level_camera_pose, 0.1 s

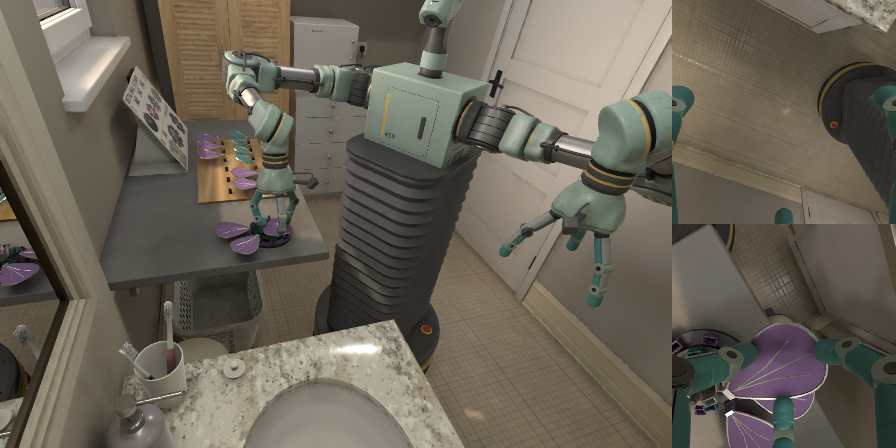R -100 530 733, 5 98 -17, -65 -10 -76, 52, tips 0 -32 146, 31 17 146, -30 17 146. L 408 370 457, 0 100 0, -96 0 29, 142, tips 0 82 147, 71 -41 147, -71 -41 147. Base. Camera 645, 5 58 81, 100 -9 0
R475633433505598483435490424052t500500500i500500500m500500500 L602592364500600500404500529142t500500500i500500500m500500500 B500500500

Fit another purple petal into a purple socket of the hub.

R475640433505598483436490424038t500509498i486493495m514493496
